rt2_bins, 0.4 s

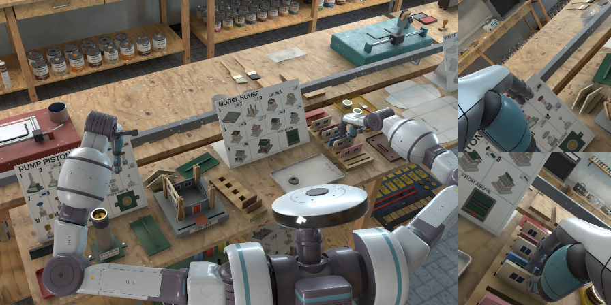R 912 -430 76, 15 5 -99, 94 31 16, 1, tips 21 48 153, 34 69 154, 9 69 155. L 661 541 304, 0 0 -100, -100 0 0, 119, tips 22 14 152, 30 -130 154, 6 -130 154. Camera -663 388 1449, 74 -14 -66, -16 -99 3

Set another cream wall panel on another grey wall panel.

0 121 147 147 128 128 128 255 128 128 128 128 128 128 128 128 128 128 128 128 128 128 128 0 128 128 128 128 128 128 128 128 128
